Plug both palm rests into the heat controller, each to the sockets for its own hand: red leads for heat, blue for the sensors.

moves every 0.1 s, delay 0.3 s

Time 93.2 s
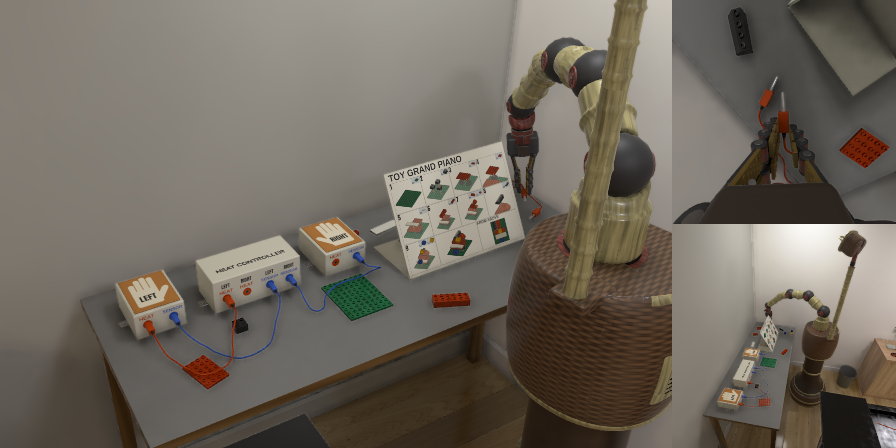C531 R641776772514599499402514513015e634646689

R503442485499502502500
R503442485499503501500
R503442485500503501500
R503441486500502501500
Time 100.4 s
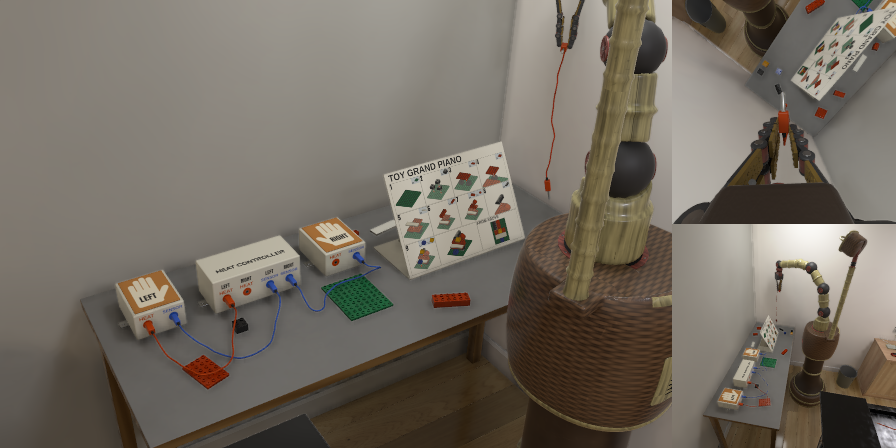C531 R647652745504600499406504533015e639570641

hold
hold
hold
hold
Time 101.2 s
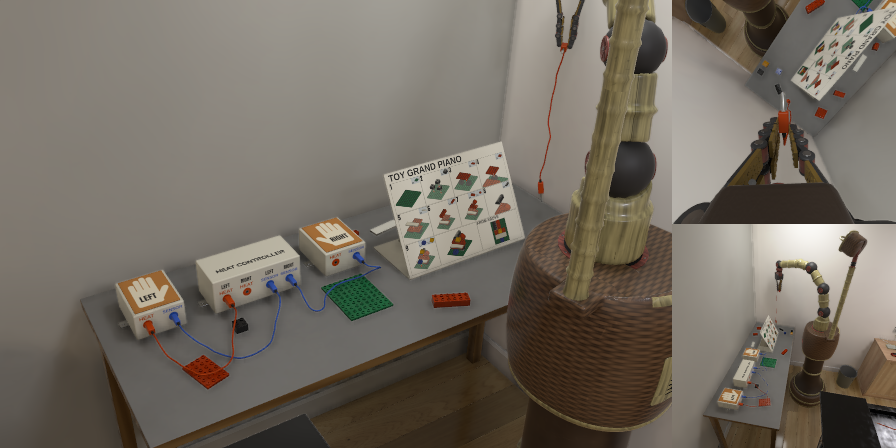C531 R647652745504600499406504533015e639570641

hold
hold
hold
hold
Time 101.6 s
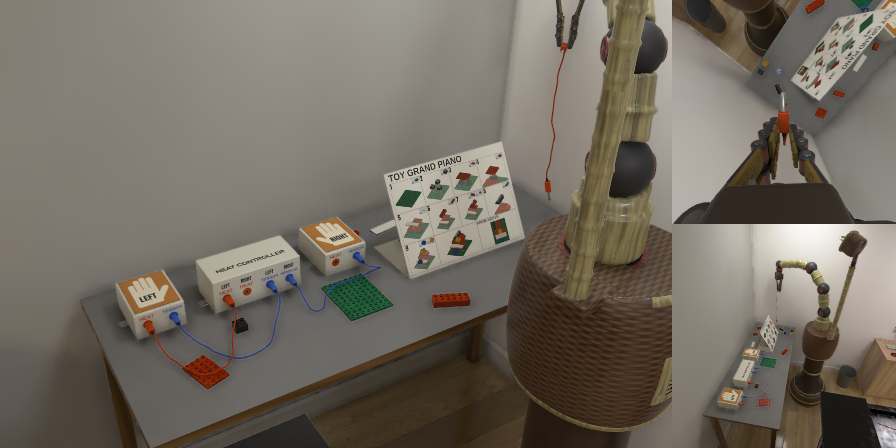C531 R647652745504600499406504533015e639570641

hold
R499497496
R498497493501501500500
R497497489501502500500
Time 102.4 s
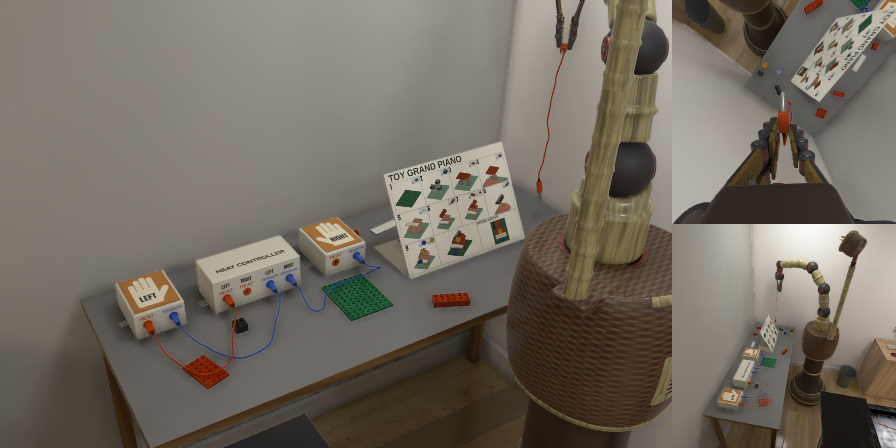C531 R646651742504600499406504535015e639569638

R489497471499507500500
R485497469499508500500
R481497467500509500500
R477497465500511500500
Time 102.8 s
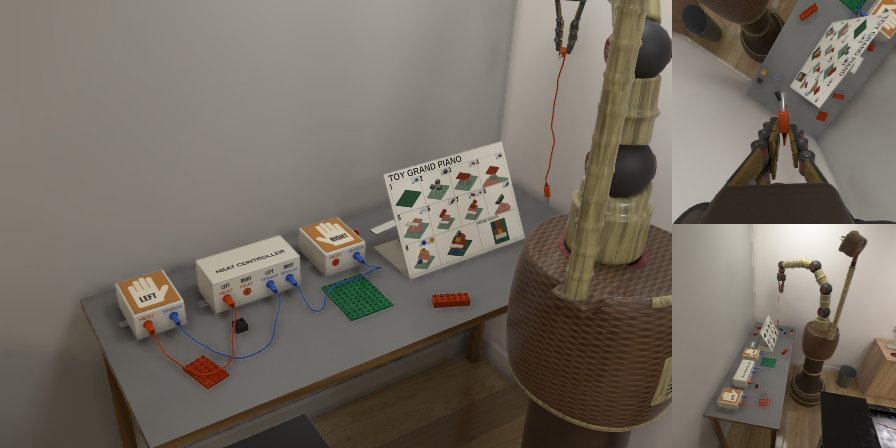C531 R644651733503600499409503541015e638566631

R474497463500512501500
R471497461499513501500
R468498460499514501500
R465498460500516501500
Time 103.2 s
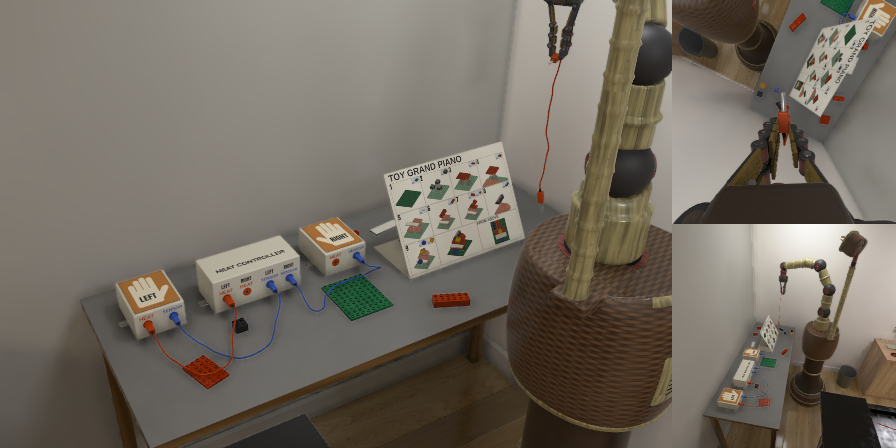C531 R635651719503600499416503554015e636561618

R462498462500517501500
R459497464499517501500
R456498466499517501500
R454499468500518501500
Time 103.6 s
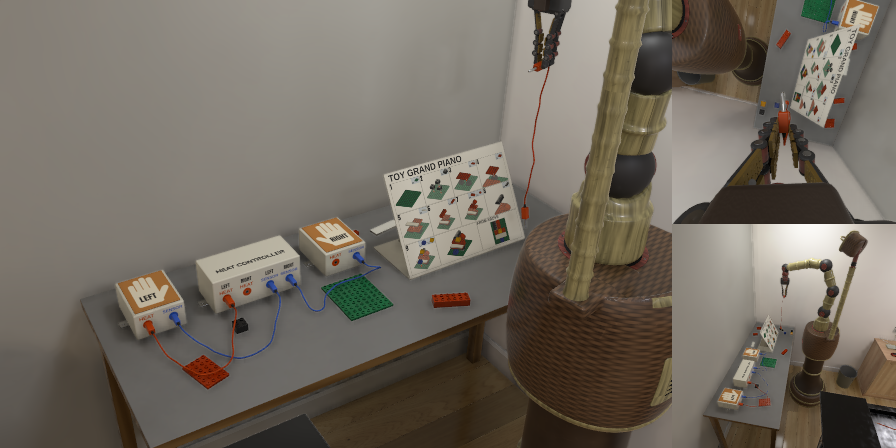C531 R621651703502600499430503571015e634558604

R453499469500518501500
R452498470499519502500
R451498470499519502500
R452499470500519502500
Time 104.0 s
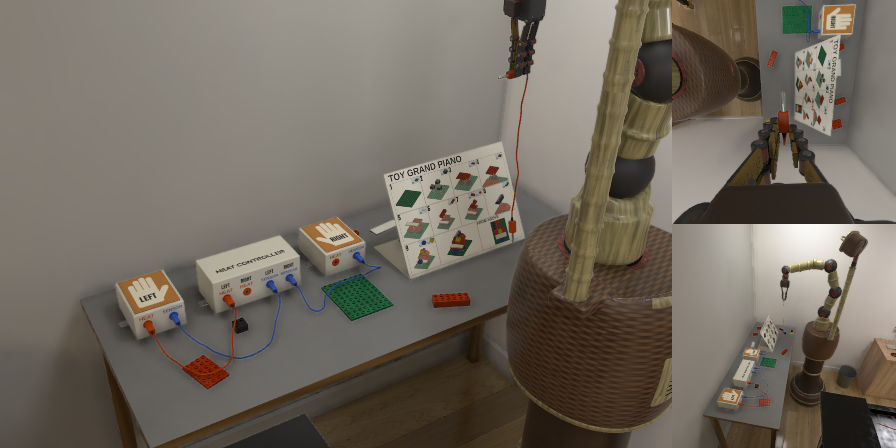C531 R603651689502600499450502587015e633557594

R452499471500518502500
R452498471500518502500
R451498471499519501500
R451498470499519501500
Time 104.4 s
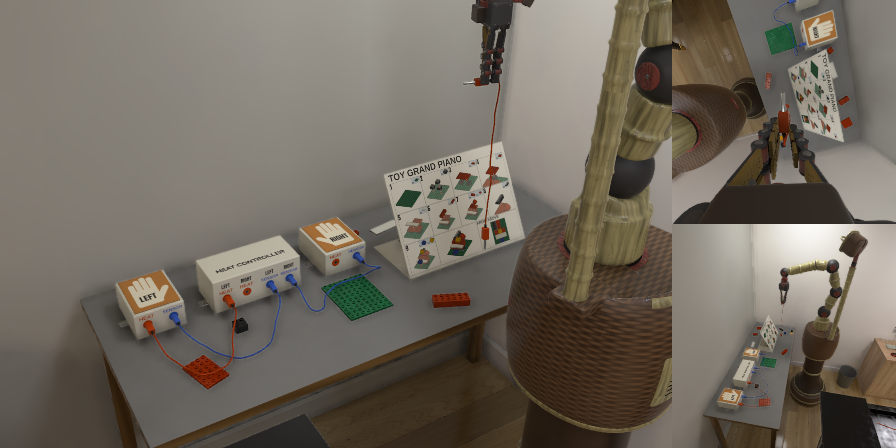C531 R583651676501600499476501597015e633557590

R451499471499519502500
R452499471500519502500
R453499470500519501500
R452498470500519501500
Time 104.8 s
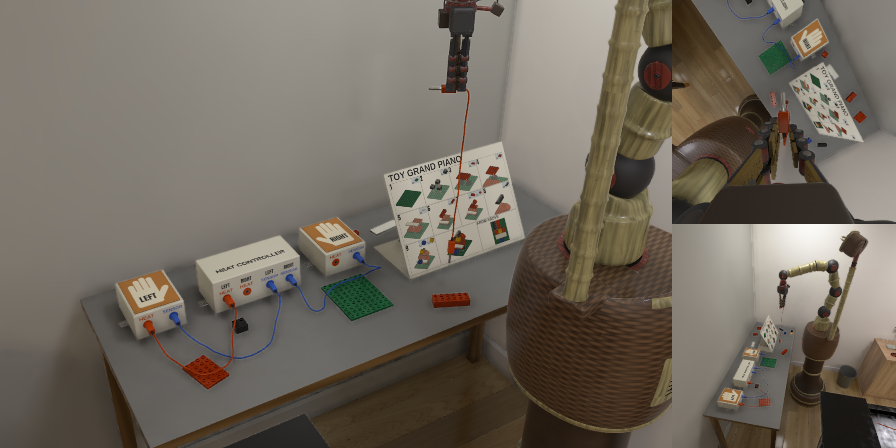C531 R562651664501600499503501600015e631557590

R452498471499519502500
R452499472499518502500
R452499472499518501500
R452499471500519501500
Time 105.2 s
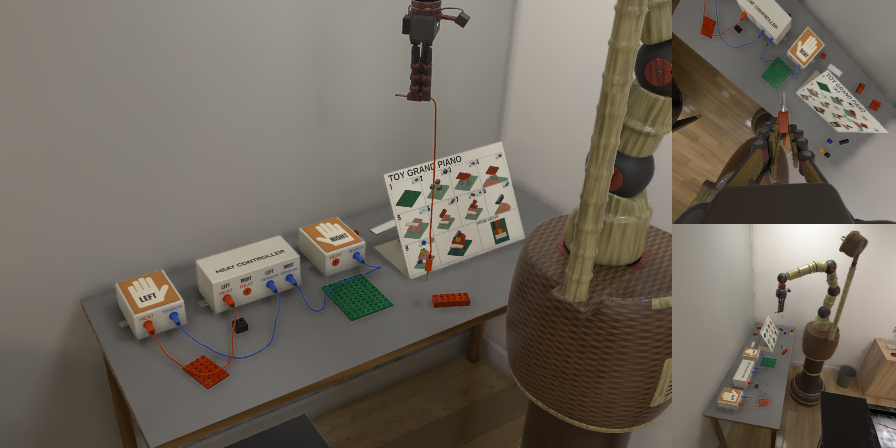C531 R542651651501600500530500595015e626557592

R453498471500519501500
R456498472500517502500
R459498475499516502500
R463499477499515501500
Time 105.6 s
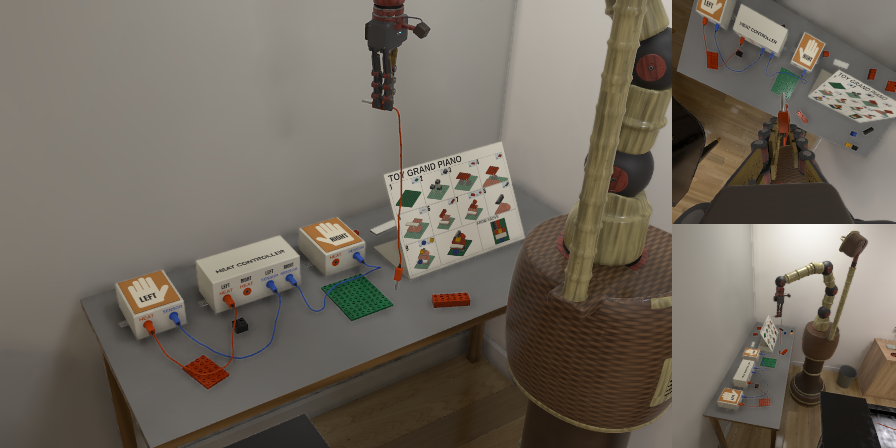C531 R521651639501600500555499584015e615559595

R466500480499514501500
R470506482500512501500
R474514483500511501500
R476526484500509501500
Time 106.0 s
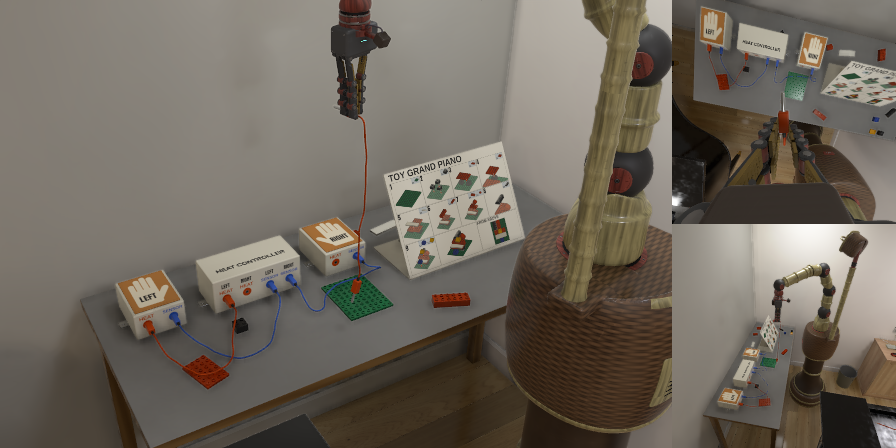C531 R504651628500600500573500569015e604561596

R477535484500507501500
R477541483499506501500
R476542480499505501500
R476542478500503502500
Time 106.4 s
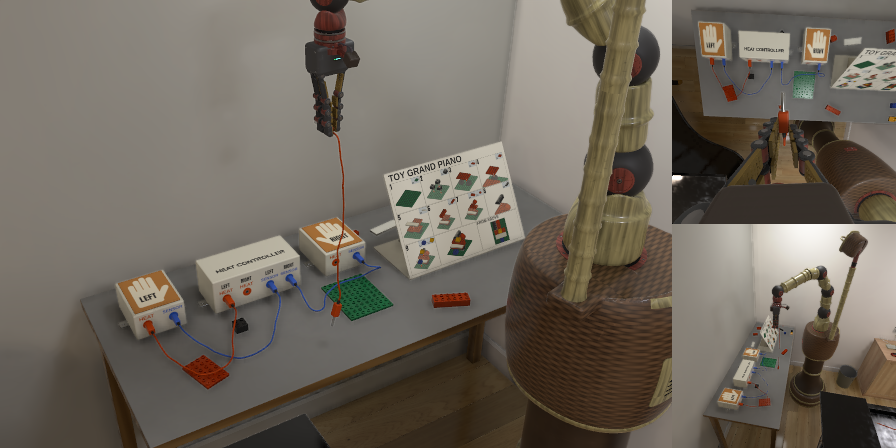C531 R492660621500600500582499557015e593565596

R476541476500502502500
R478540477
R479540478499500502500
R480540478
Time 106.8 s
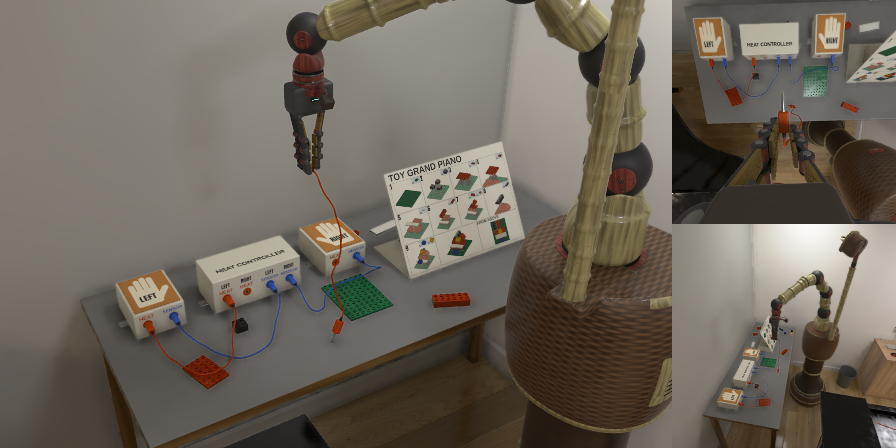C531 R482678613500600500586500552015e581572595

R480540479
R479540480
R478540482499500502500
R477540488
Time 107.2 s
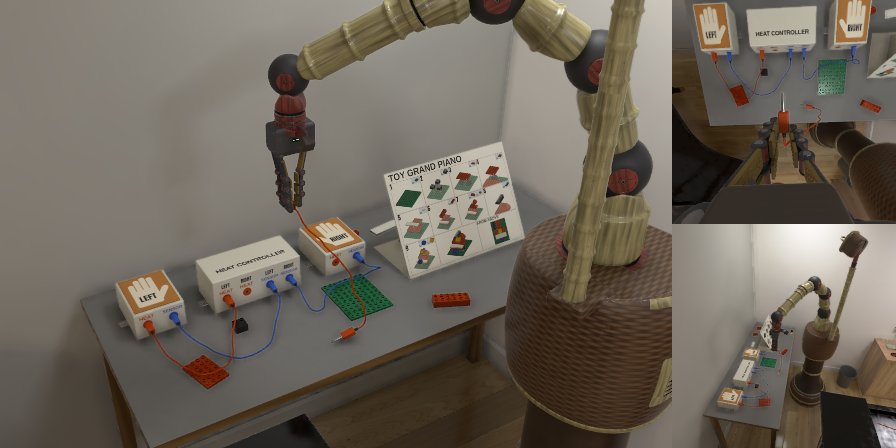C531 R472696603499600500586501551015e570580593

R476540495499499502500
R475540503
R474540508
R473539511500500502500
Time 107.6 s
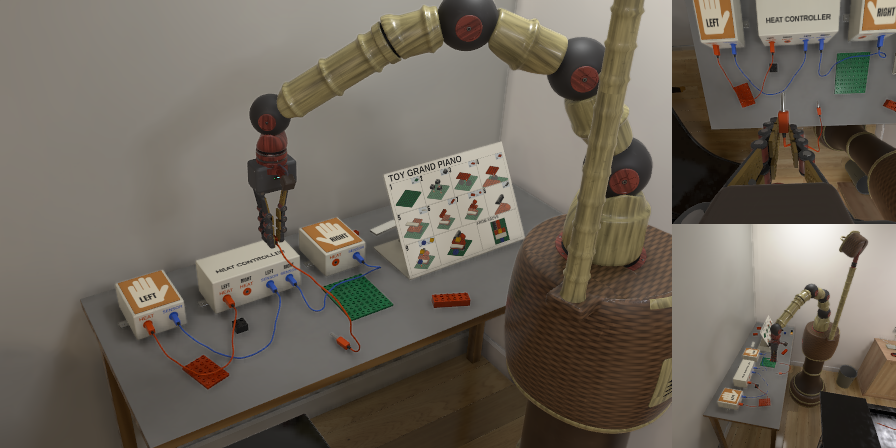C531 R462713596499600499586502551015e558592590

R473539512500500503500
R478540514
R484541517
R493541522
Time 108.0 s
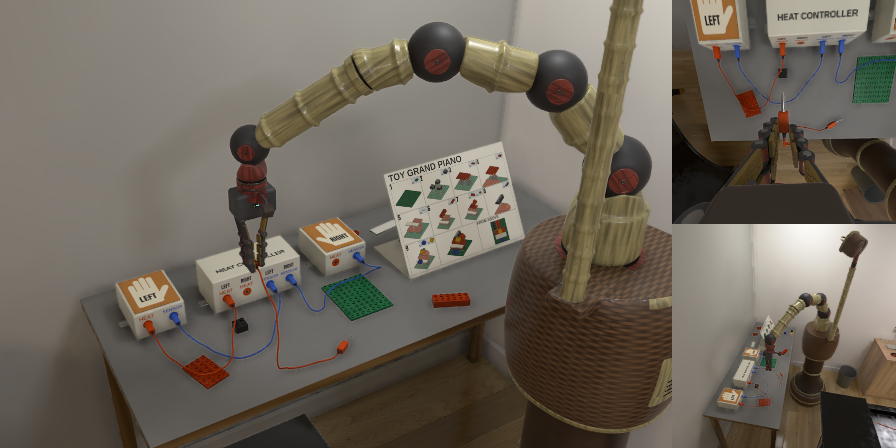C531 R449733600497600498586503551015e543611593

R502542527500500502500
R509543531
R512543533500499502500
R512542533500499502500
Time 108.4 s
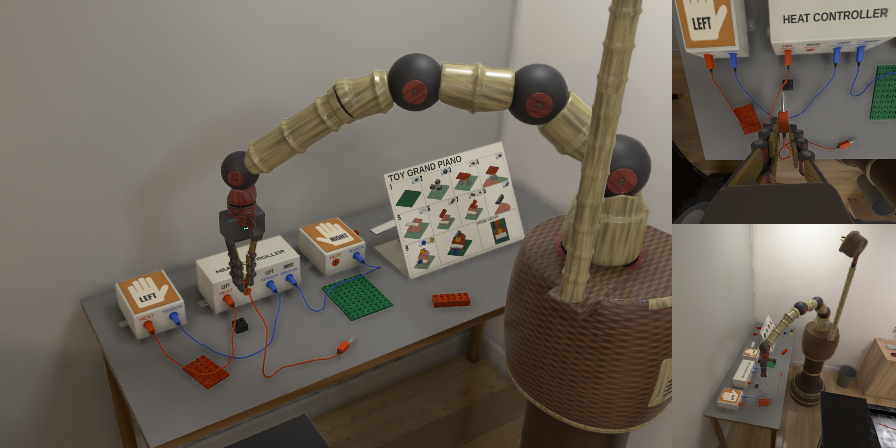C531 R444749607497600498586504551015e538623596

R511540531
R508536527
R505530522501500501500
R501521516
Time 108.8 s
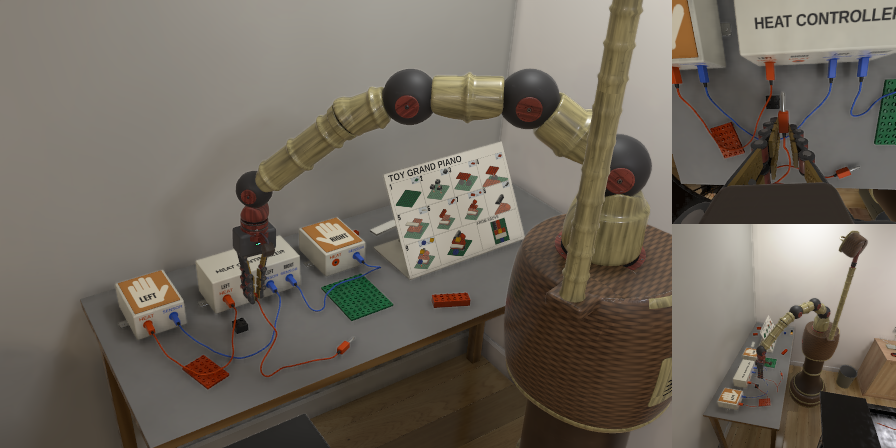C531 R448768620495600497586506551015e536634604

R500514511
R499507507
R500503504
hold
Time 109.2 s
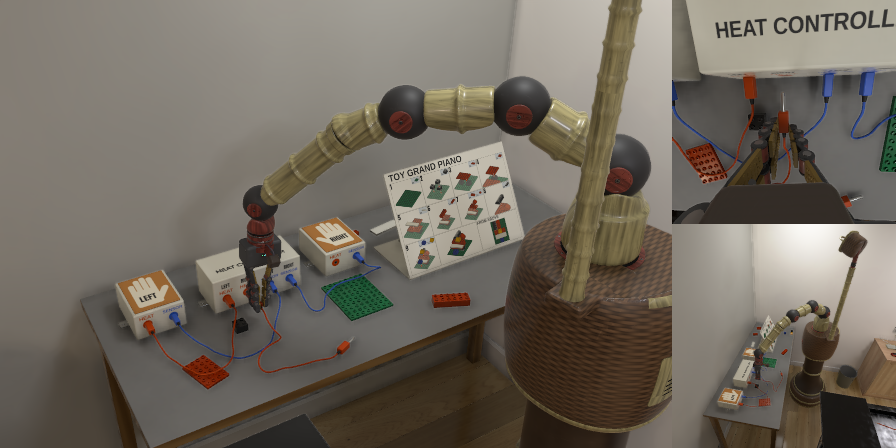C531 R449780628494600498586506551015e534644610

hold
hold
hold
R501498500
hold
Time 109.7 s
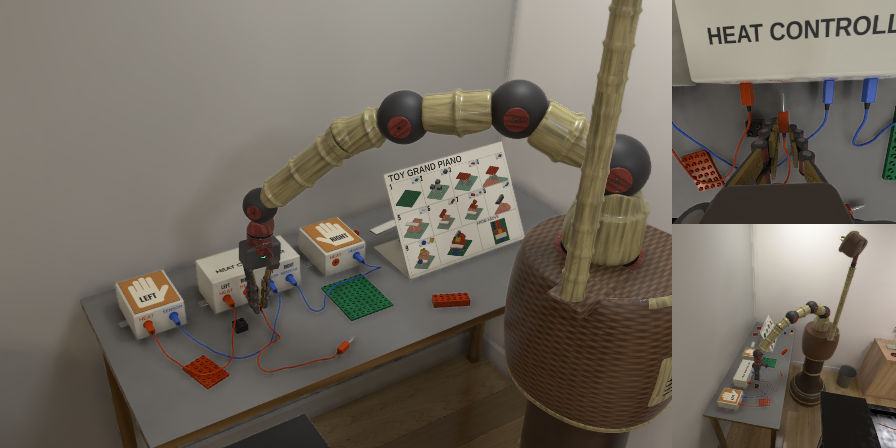C531 R448782630494600498586506551015e534647611

Re503515499
hold
Re502513499
hold
hold
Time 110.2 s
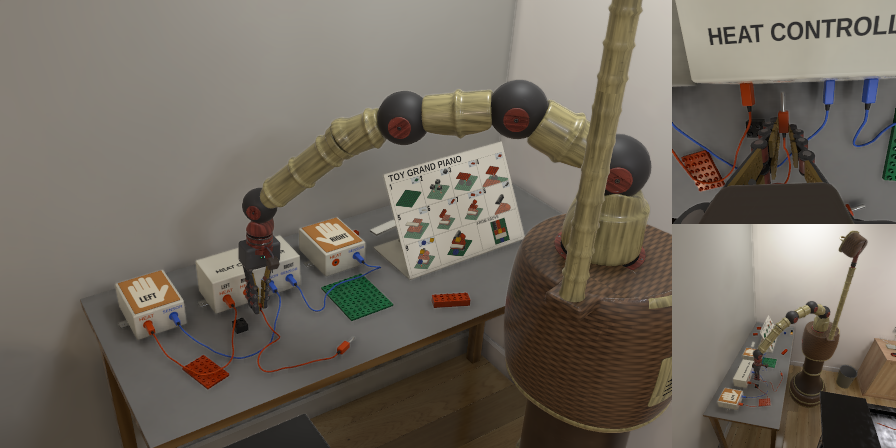C531 R448782630494600498586506551015e534648611

hold
hold
R503498500
R504498501
hold
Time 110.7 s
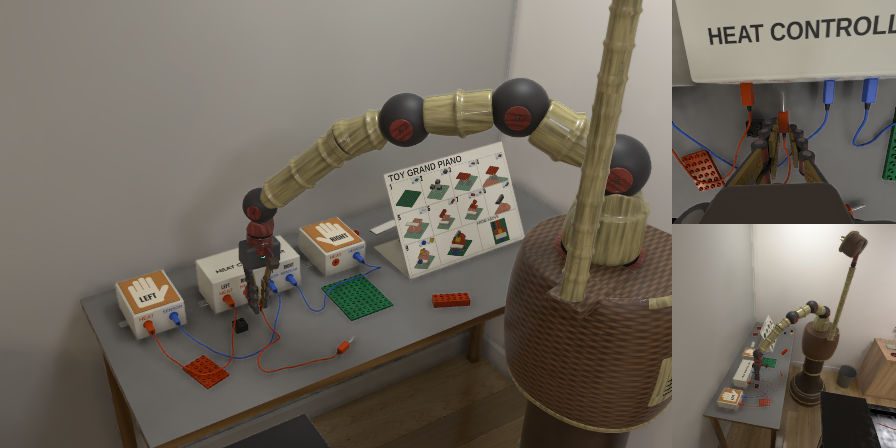C531 R448782630494600498586506551015e535649611

hold
hold
R500498501
R499498503
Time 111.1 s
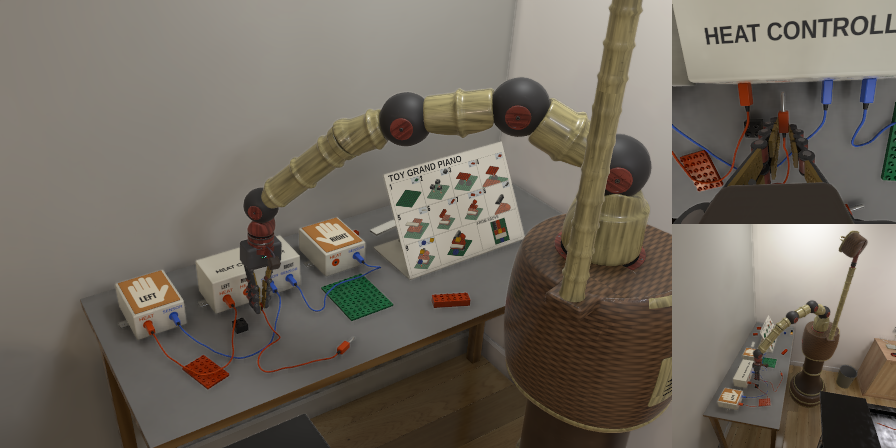C531 R449782630494600498586506551015e535648611

hold
hold
hold
R502497500
hold
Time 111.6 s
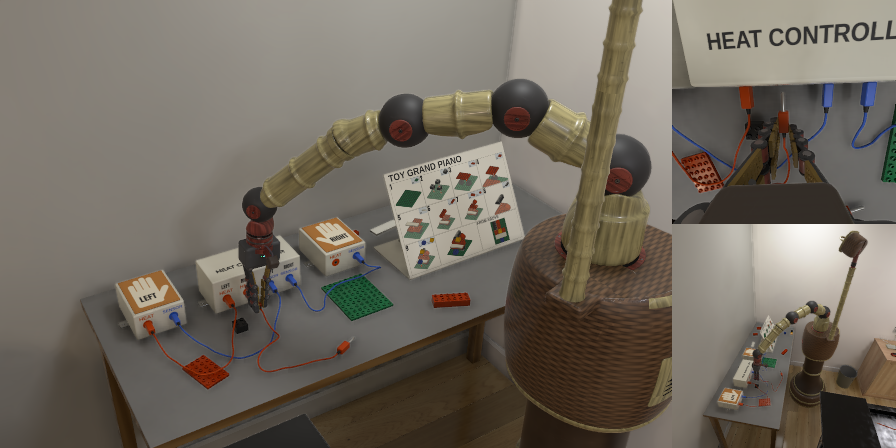C531 R448782631494600498586506551015e535649611

hold
R501498501
R500498503499500501500
R499497505
R498497507
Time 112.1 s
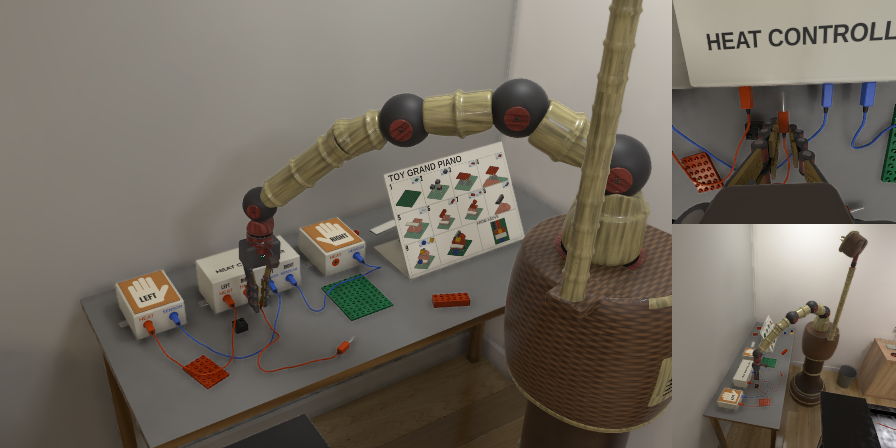C531 R448782631494600498586506551015e535649611

R498497507500500500500
R498498506
R498498504
R500498503
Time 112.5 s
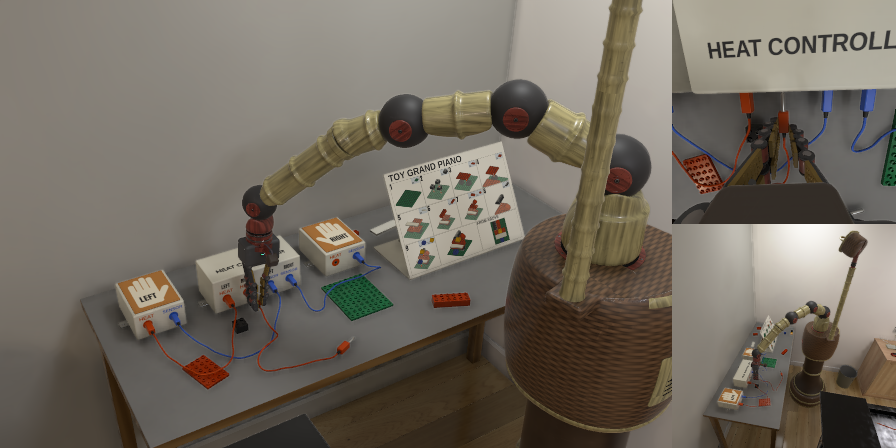C531 R447782633493600497586507551015e535650613

hold
hold
hold
R501497501
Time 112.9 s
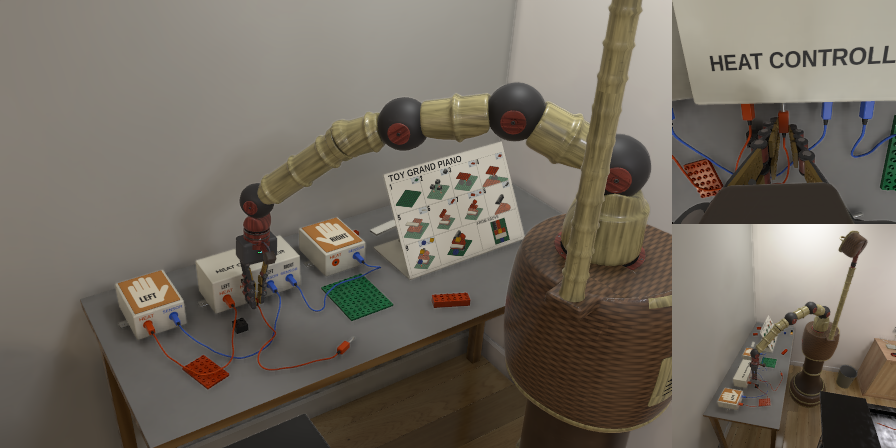C531 R445782635494600497586507551015e534652614

R499496504
R498496507501500501500
R496496509502500501500
R496495510
R495494510502501501500
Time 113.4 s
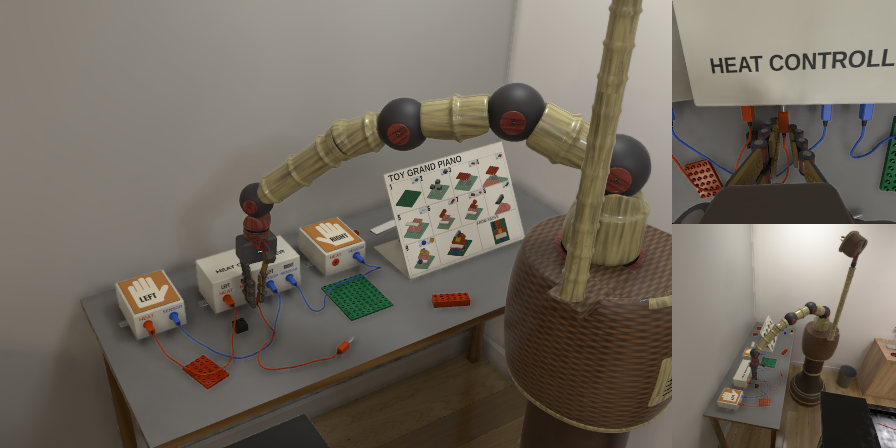C531 R445782636494600497586507551015e534653614

R494494512502501502500
R494494512502500502500
R496494511
R494494512
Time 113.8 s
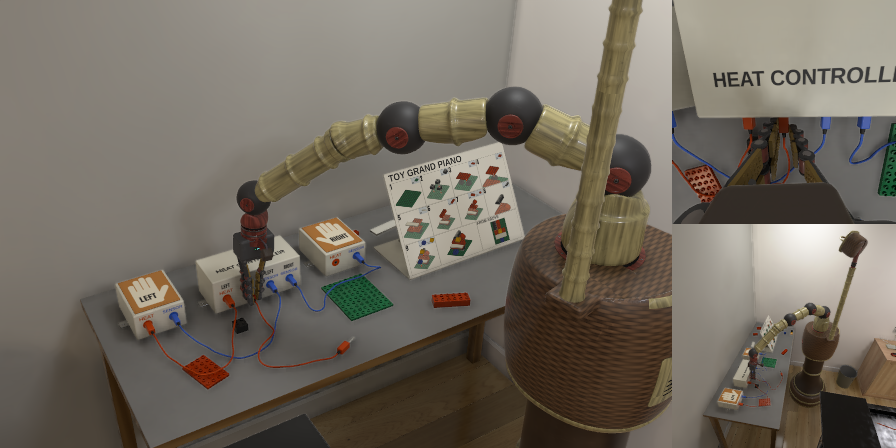C531 R443782639494600498586506551015e534655615

hold
hold
R494494511503501503500
hold
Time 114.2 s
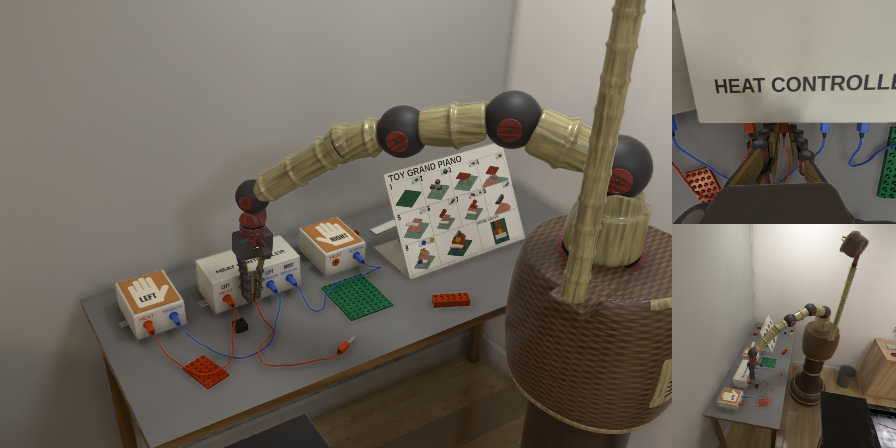C531 R443782640494600497585506552015e533658616

R494494512
hold
hold
R497496507502501502500
R500497502500500501518
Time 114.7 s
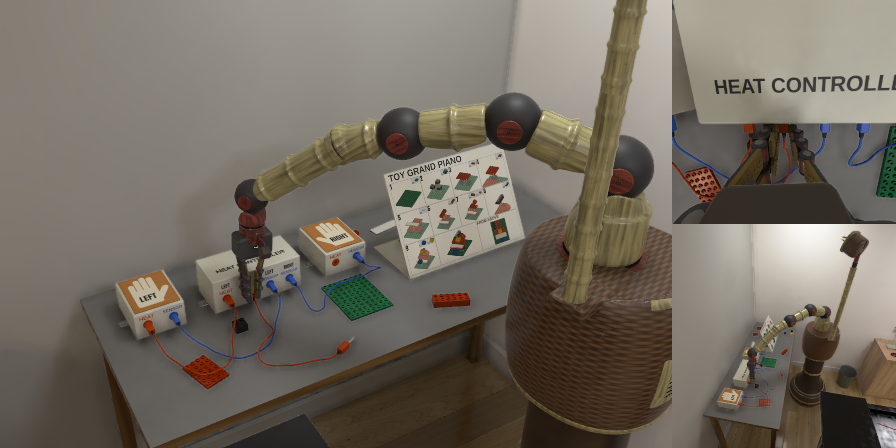C531 R443782640495600497585506552015e533659617

hold
R500497502
hold
hold
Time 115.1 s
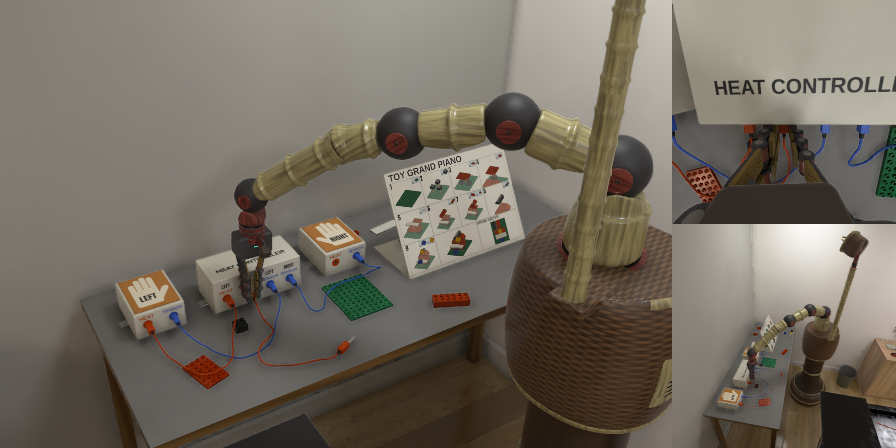C531 R443782640495600495585507552015e533659617

hold
hold
hold
hold
R501497501
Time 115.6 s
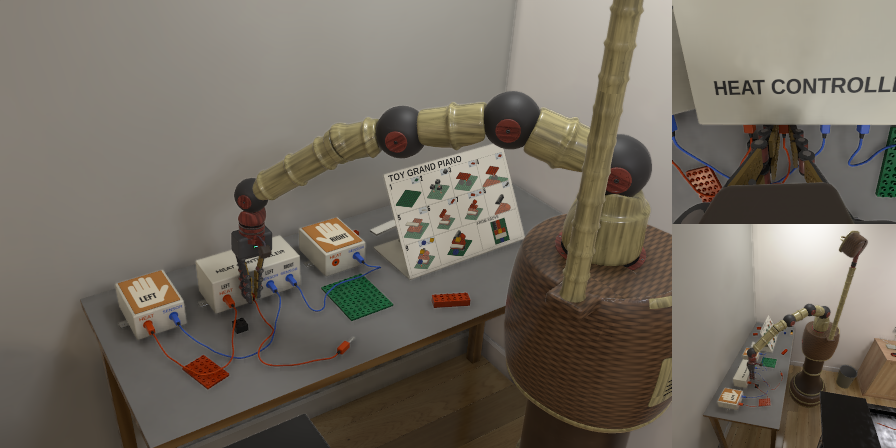C531 R443782640495600496585507552016e533658617

R501496501
R502492500
R503487498500501500500
R509481493500504500500
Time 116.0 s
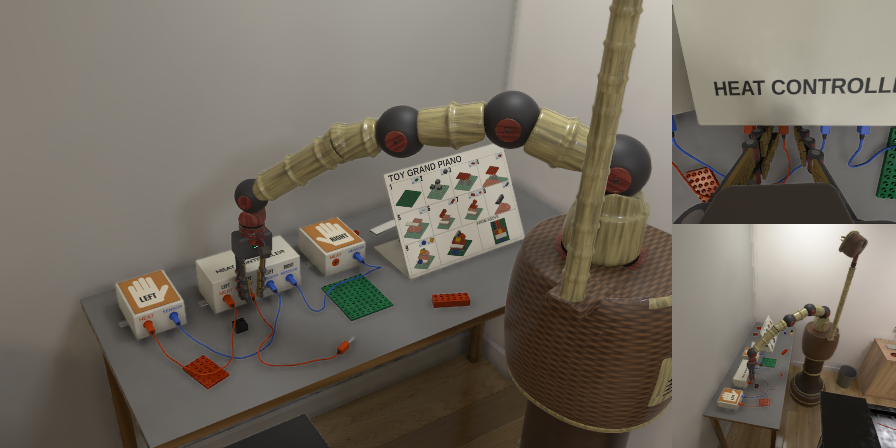C531 R442782640495600496585506552032e533658616

R517479487501507499500
R525478480501513499500
R533481473501520498500
R540487469500525497500
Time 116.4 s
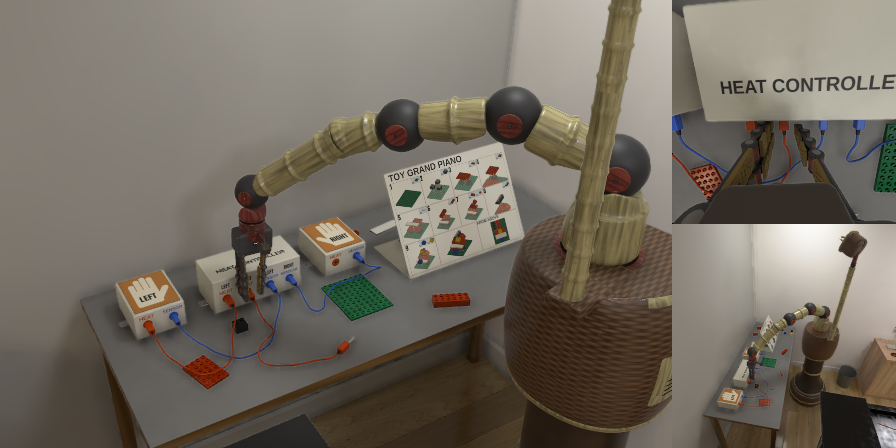C531 R444779639495600496586506550033e534652616

R542492467500527496500
R543498467500527496500
R544502468499527497500
R545506468499525498500
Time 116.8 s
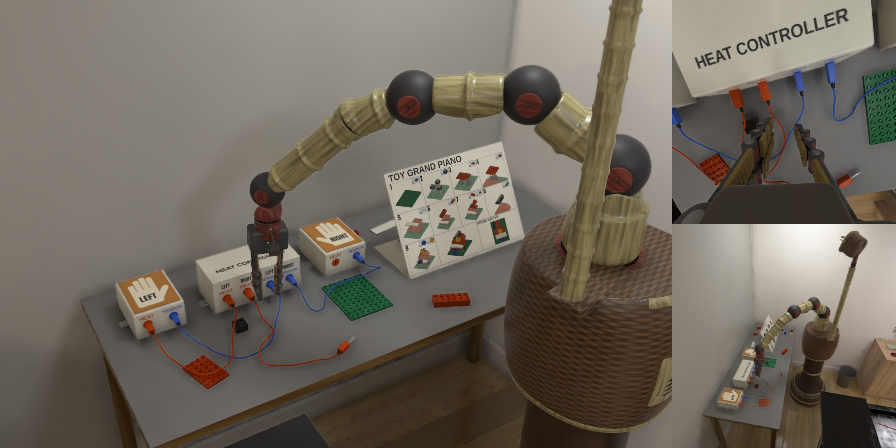C531 R456771629496600499597504525033e539635609

R545508469499524499500
R545510468499523499500
R544511469499523499500
R539510473499520499500
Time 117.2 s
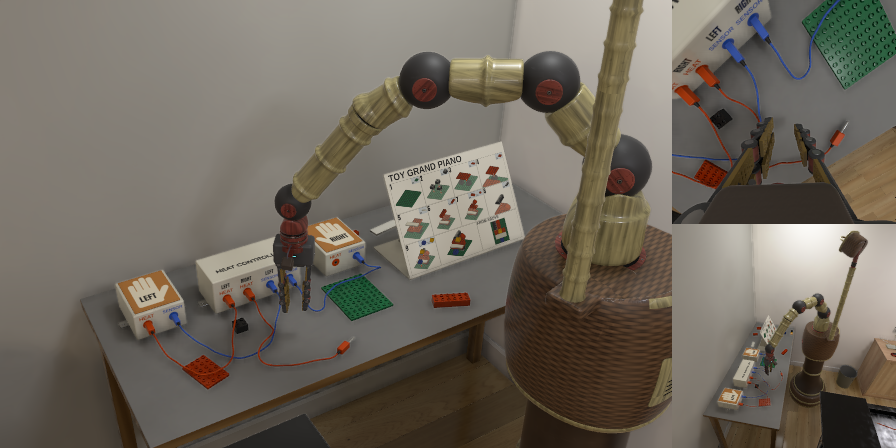C531 R474772616499600500599501487033e544624602

R533508477500517500500
R524505484500512500500
R516502490499508499500
R507500496
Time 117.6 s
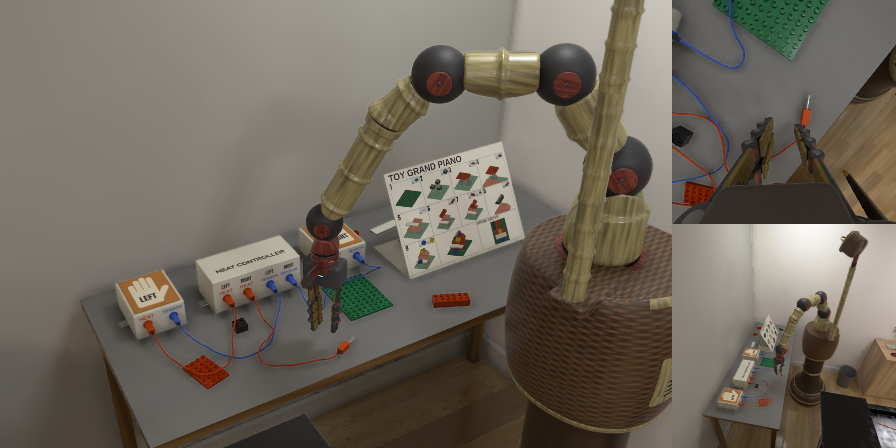C531 R492777603500600500590500456033e549619596

R503499499
R501498500500500500500
hold
hold
